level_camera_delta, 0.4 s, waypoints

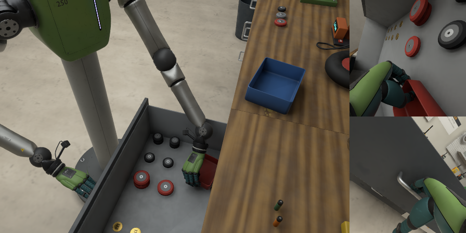R -324 963 484, 29 93 -24, 89 -35 -28, 96, tips 15 -12 123, 21 98 126, 4 106 125, -12 107 121, -28 104 102. L 92 1021 568, 26 92 -31, 72 3 70, 11, tips 15 -32 124, 21 -58 126, 4 -58 125, -12 -56 122, -28 -58 109. Camera 1641, 1 74 68, 100 -1 0

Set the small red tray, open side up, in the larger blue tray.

R498503501500500500500t500500500i500493501m500500500r500500500 L500497500500500500489t500493500i500507500m500507500r500505500l500505500
